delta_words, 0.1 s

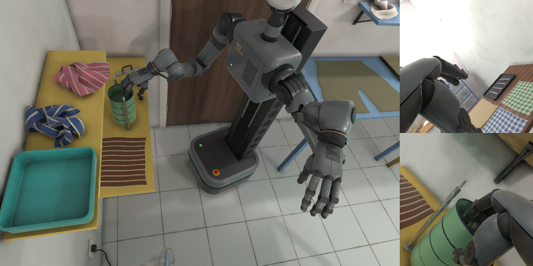R -185 851 768, -30 94 -12, -84 -33 -43, 38, tips 16 20 124, 26 74 125, 6 74 125, -15 74 121. L 348 557 223, -16 86 -48, 27 50 82, 96, tips 17 13 122, 29 -106 123, 6 -107 125, -18 -107 121. Base. Camera 1026, 11 82 56, 99 -14 0

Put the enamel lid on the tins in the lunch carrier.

R up 23 close 1t500500500i500499500m500500500r500500500 L right 0 B500500500
